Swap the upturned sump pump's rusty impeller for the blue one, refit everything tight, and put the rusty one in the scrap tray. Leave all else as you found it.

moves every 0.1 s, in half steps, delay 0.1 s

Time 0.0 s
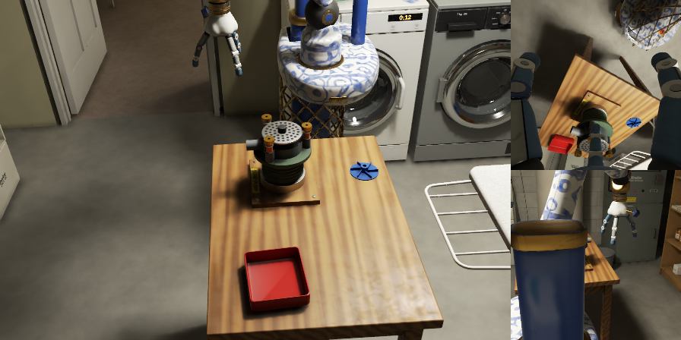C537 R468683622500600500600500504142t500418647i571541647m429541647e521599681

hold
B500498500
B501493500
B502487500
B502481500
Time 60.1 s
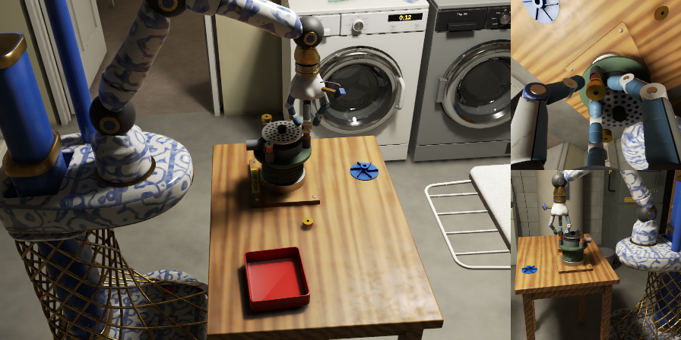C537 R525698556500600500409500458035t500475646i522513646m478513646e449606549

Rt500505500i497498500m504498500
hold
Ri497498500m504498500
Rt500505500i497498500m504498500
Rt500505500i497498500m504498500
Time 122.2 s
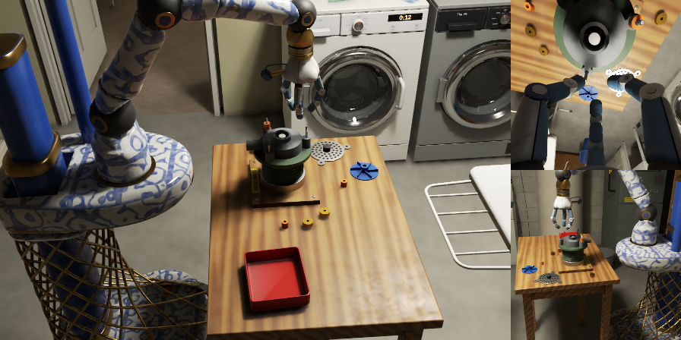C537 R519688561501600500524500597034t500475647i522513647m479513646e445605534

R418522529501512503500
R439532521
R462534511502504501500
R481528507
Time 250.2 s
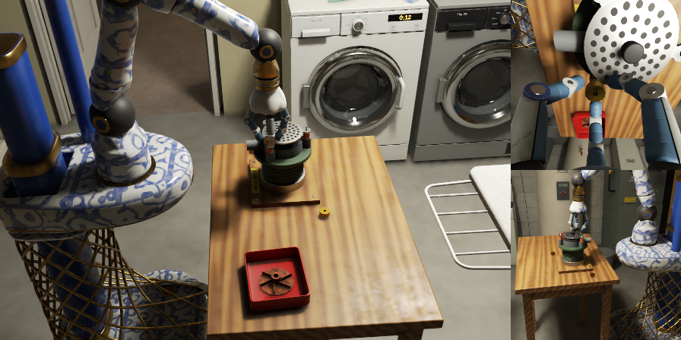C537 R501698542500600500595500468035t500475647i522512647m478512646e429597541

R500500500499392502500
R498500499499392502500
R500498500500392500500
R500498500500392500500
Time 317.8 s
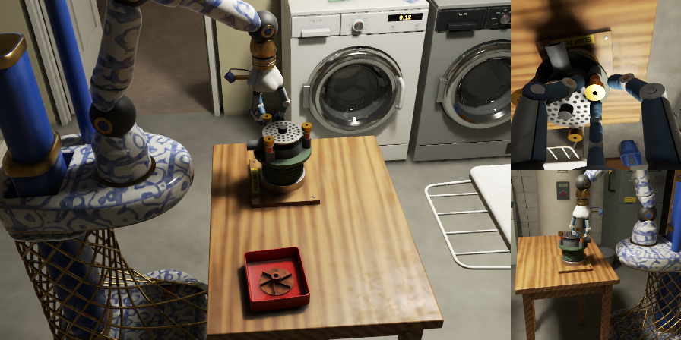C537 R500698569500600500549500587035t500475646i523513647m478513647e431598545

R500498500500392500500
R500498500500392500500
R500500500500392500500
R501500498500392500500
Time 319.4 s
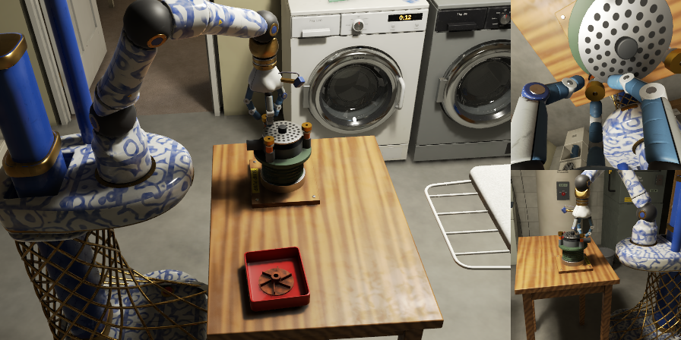C537 R500698568500600500422500437035t500475646i523513647m478513647e442608517

Rt500501501i498499500m502499500
Rt500504501i495497500m505497500
hold
Rt500506500i495497500m505497500
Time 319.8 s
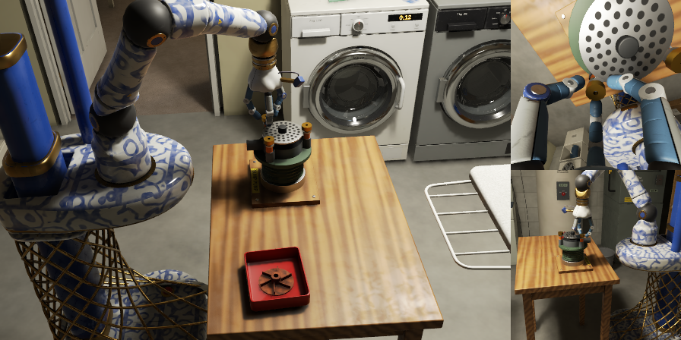C537 R500698569500600500423500437032t500476647i521512647m480512647e442608517

Rt500506500i495497500m505497500
Rt500506500i495497500m501500500
Rt500503498i496498498m504497498
Rt500512494i486492492m515491492
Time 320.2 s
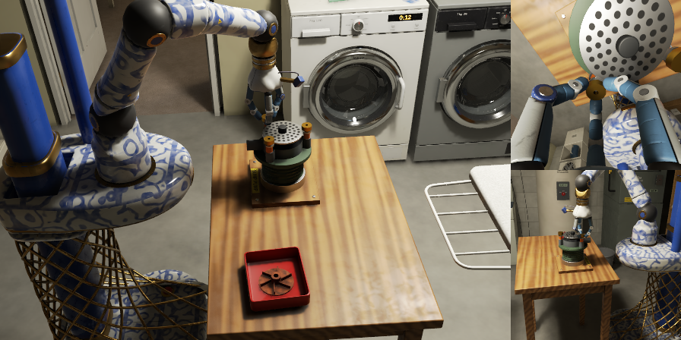C537 R500698569500600500422500437023t500481648i516510648m482510648e442608517

R500500500500504500500t500518490i478487486m523486486
R500498500500538500500m523487486e503504495
R500498500500580500500
R500500500500602500500t500518491i477488486m522487486
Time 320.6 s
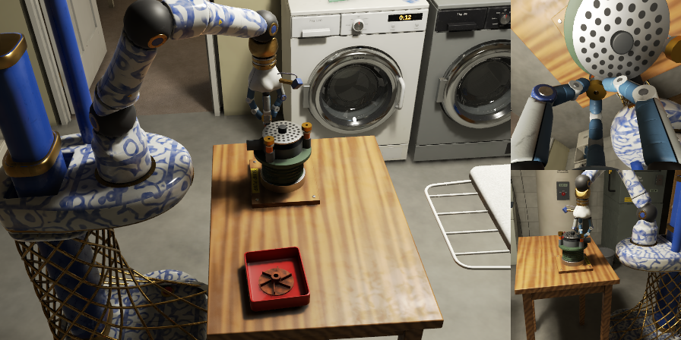C537 R500698569500600500411500454020t500482646i516509647m484509647e443609517

R500500500500608500500t500520489i475486483m525486483
R500498500501608498500t500522488i472485481m527485482
R500498500501608498500t500523487i471484479m528484480
R500500500500608500500
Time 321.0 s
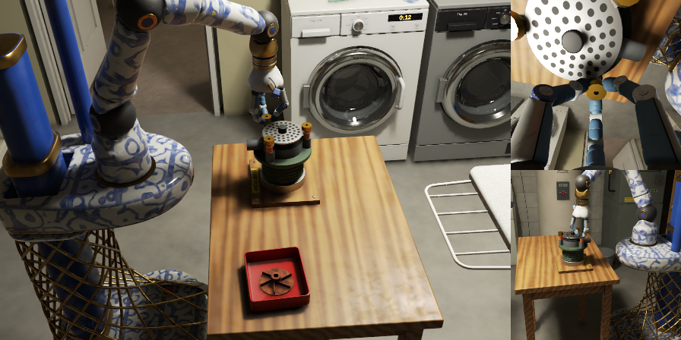C537 R500698569500600500406500534019t500483646i516509647m485509646e438603526

R500500500500608500500
R498498499500608500500
R498498499500608500500
R499500502500608500500
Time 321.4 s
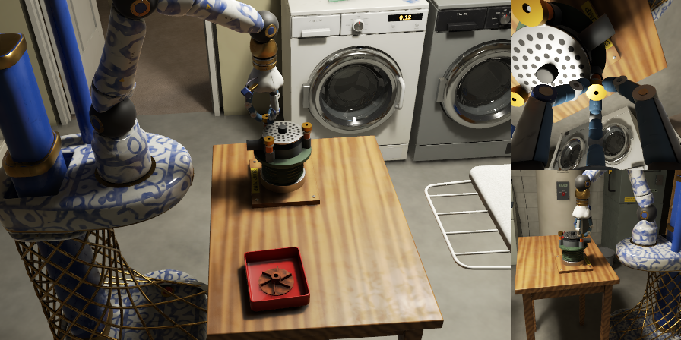C537 R500698569500600500461500592019t500483646i516509646m485508646e435600534

R499500502501608498500
R499498502501608498500
R499498502500608500500
R499500502502608501500
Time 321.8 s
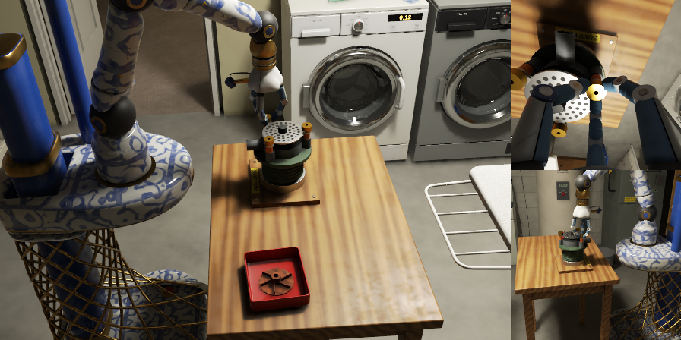C537 R500698568500600500542500591019t500483646i515508646m485508646e433599539

R499500502500608500500
R499498502500606500500
R499500502501608498500
R499500502501608498500
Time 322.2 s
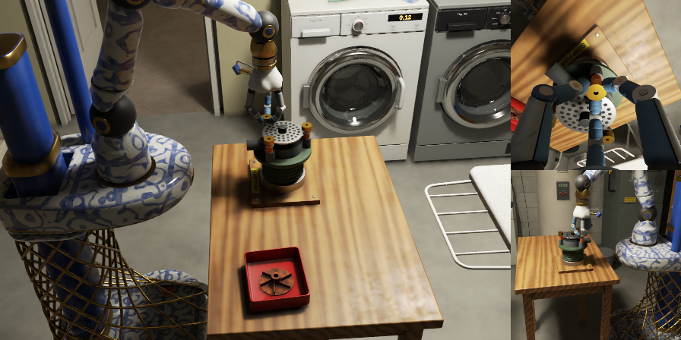C537 R500698568500600500595500531019t500483646i515509646m484508646e432598543

R501498503500608500500m529486480
R502500501502608501500
R502500501500608500500
R502498501500608500500
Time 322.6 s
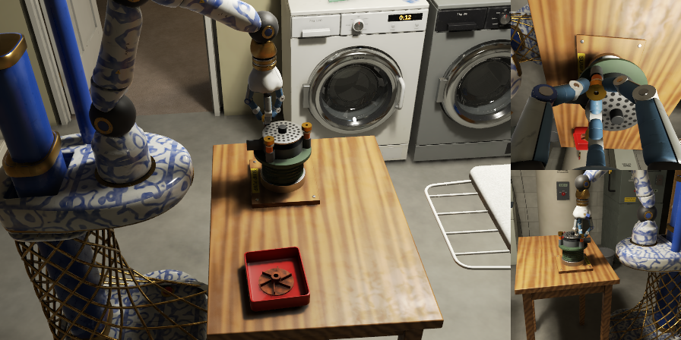C537 R499698568500600500587500451019t500483646i516509646m485509646e431598545

R502500501501608498500
R502500501501608498500
R502500501500608500500
R502500501500608500500
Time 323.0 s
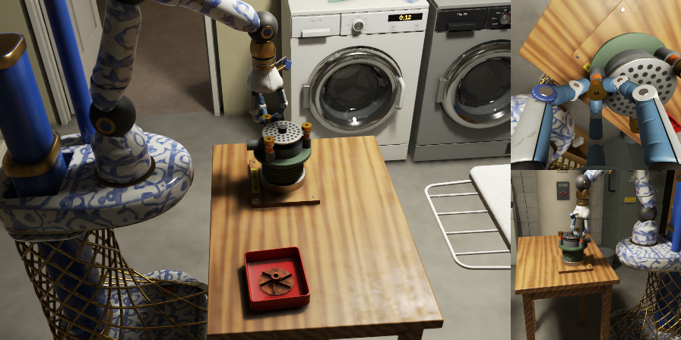C537 R499698569500600500523500403019t500483646i516509646m485509646e430598547

R500500500500608500500
R500500500500608500500e501500498
R500500500500606500500
R501500498500580500500
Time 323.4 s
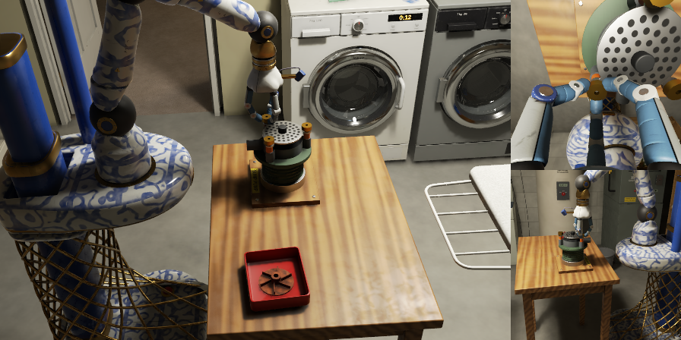C537 R500698569500600500444500417019t500483646i516508646m485509646e430598548

R500500500500548500500
R500500500500530500500t500518491i475488484m522487486
R501500498500526500500t500515493i477490487m519488489
R501500498500526500500m519488488
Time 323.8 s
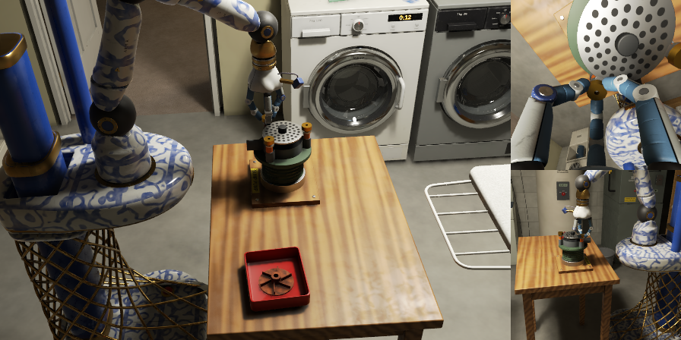C537 R500698569500600500418500443019t500483646i517508646m486510646e430598548

R500500500500526500500t500517492i475489485m521487487
R500500500500524500500t500519490i473487483m523486485
R498502499502524501500t500521488i470486480m526484482
R498502499502526501500t500522487i469485478m527483480
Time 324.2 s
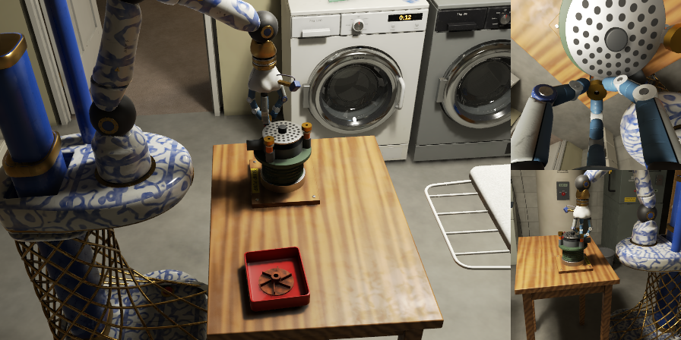C537 R500698569500600500409500460019t500483646i516508646m485510646e430598549

R498502499501528503500m527484481
R498502499499528502500i469486479e489506566
R498504499500526500500e488508568
R498504499500526500500e489510562
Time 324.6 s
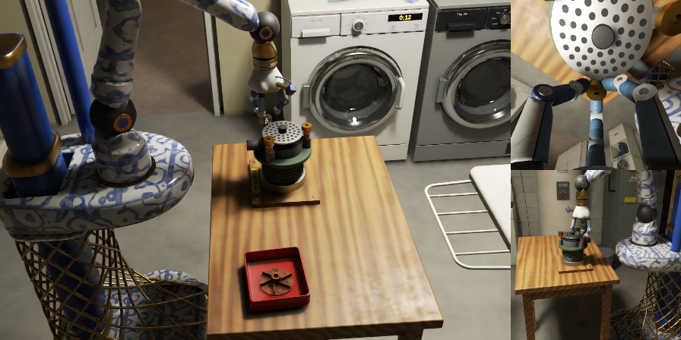C537 R500698569500600500402500479019t500483646i517508646m486510646e428598559

R498504499499526502500e493514560
R498504499499528502500t501522488i469487479m526483481e494516562
R498504499499528502500e495520563
R498504499500522500500e496520554
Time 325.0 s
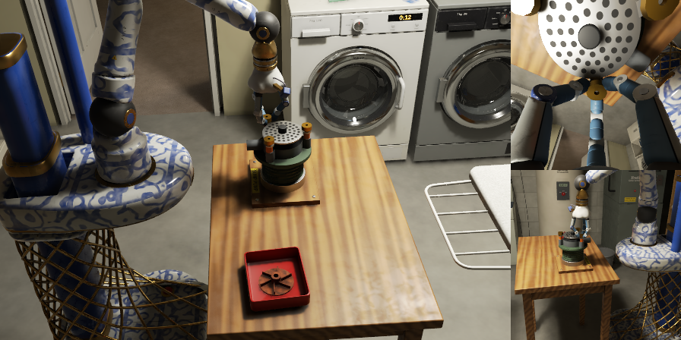C537 R500698569500600500400500499019t500483646i517508646m486510646e426601572

R498504499500512500500
R500500500500498500500e500498496
Rt501522488i468488479m525482482
hold
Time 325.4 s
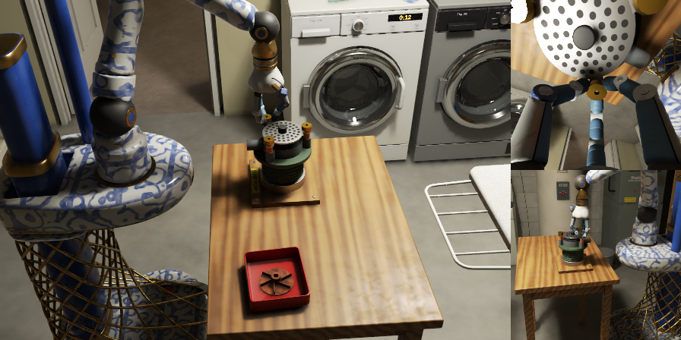C537 R500698569500600500400500505019t500483646i517508646m486510646e426603578

hold
hold
R500498500t501519490i473488483m522484485
Rt500508497i487495495m510493495e500504512
Rt500499500i500500501m500501500
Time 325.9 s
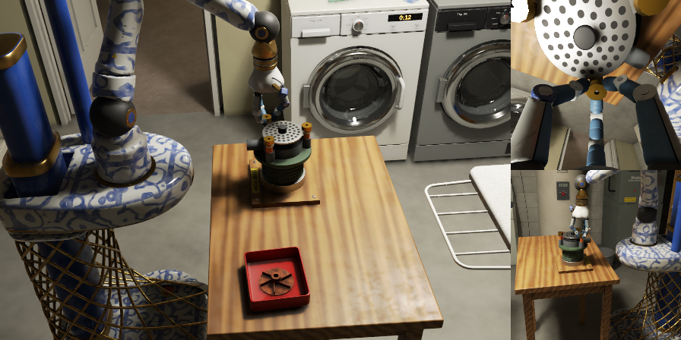C537 R500698569500600500400500504019t500483646i517508646m486510646e426602578

Rt500499500i501501500m499500500
Rt500499499i501501499m498500499
R500498500t500498499i501501499m498500499
R498482499t500496499i503502499m496502499e494502506
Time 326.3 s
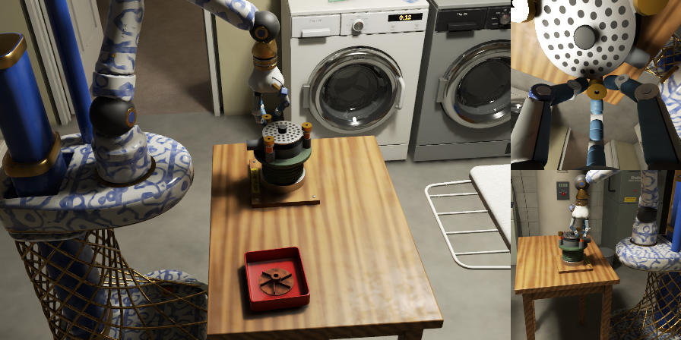C537 R500698569500600500400500504024t500480646i519509647m484511646e426603579

R497464493t500489500i508506499m491505500e486502510
R487458475500490500500t500485501i512508500m486507501e480496502
R477460454499478502500t500482501i514510501m484508501e473490490
R473468450499470502500t500487500i512508500m487507500e475488484
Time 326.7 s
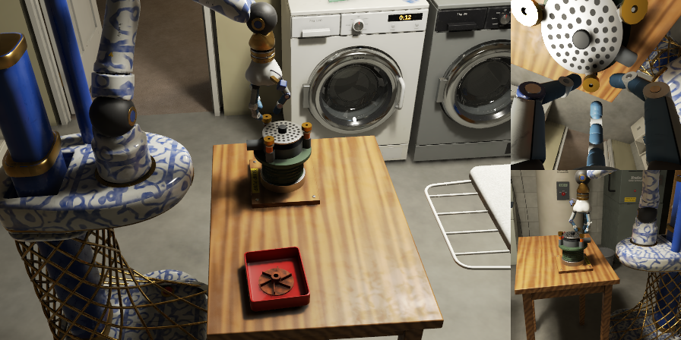C537 R498690565500600500400500499047t500468646i528515646m474516647e422603580

R473476452500466500500t500492500e477488481
R476480456500464500500i504502500e477484469
R476480456499464502500m498501500
R476482456499464502500
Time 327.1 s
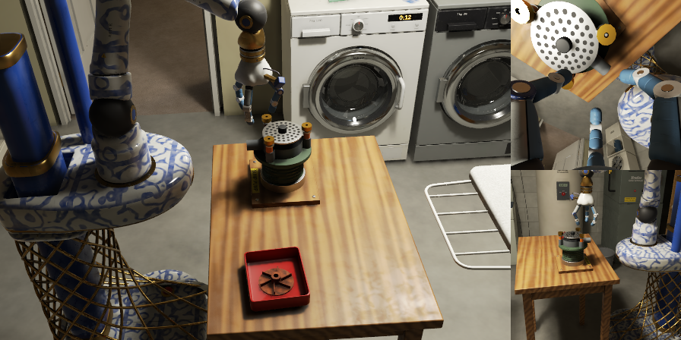C537 R492685555500600500404500473069t500457646i537521646m464521646e417599574

R476484456500464500500
R476484456500464500500
R476484456499466502500
R476484456499466502500
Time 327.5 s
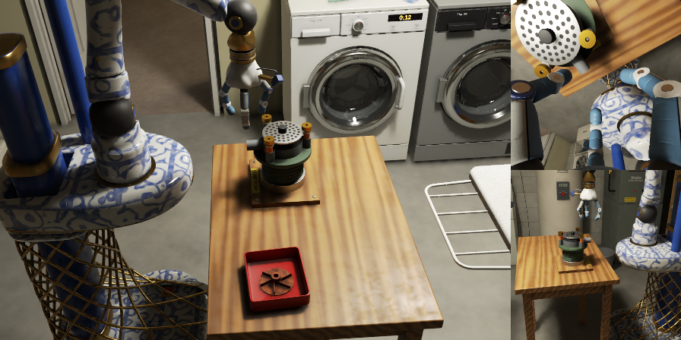C537 R487681545500600501415501448069t500457646i538521647m463521646e412596566

R476484456500466500500
R476484456500468500500
R476484456500474500500e489500498
R480486464499484502500e492500497
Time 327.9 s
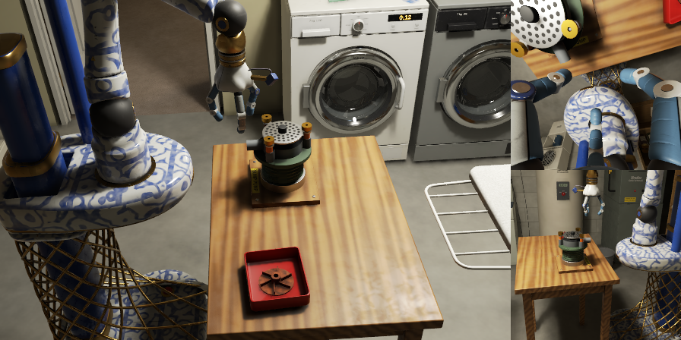C537 R481677535500600501430501428069t500457646i538521647m463521646e409596566

R485490472e496500500
R492496483e497500501
R498500496500500500500e499500502
R500500500e499500502
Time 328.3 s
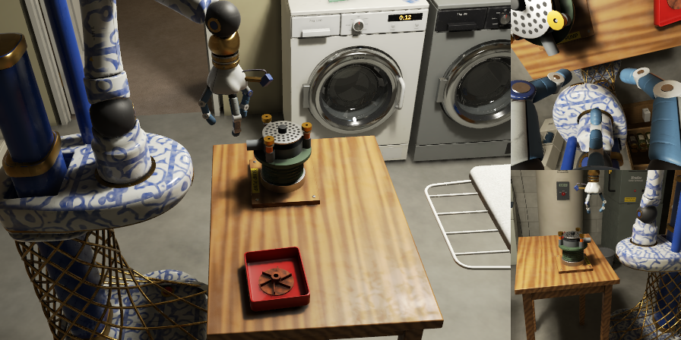C537 R478675530500600501434500425069t500457646i538521647m463521646e407596565

Re500498500
hold
hold
hold
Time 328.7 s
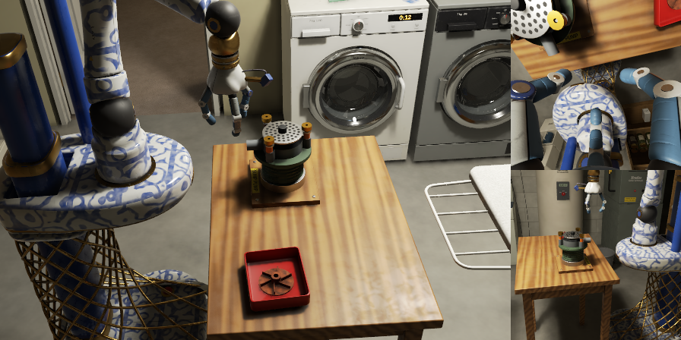C537 R478675530500600501434500425069t500457646i538521647m463521646e407596565

hold
hold
hold
hold
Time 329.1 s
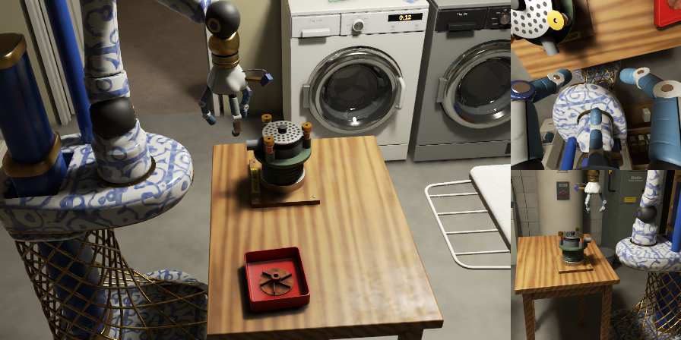C537 R478675530500600501434500425069t500457646i538521647m463521646e408596565

hold
hold
hold
hold
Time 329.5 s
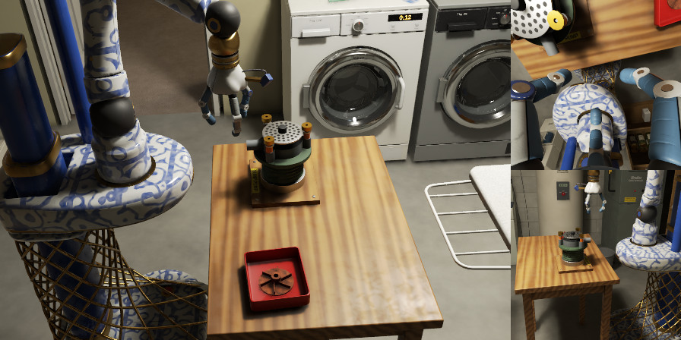C537 R478675530500600501434500425069t500457646i538521647m463521646e408596565

done
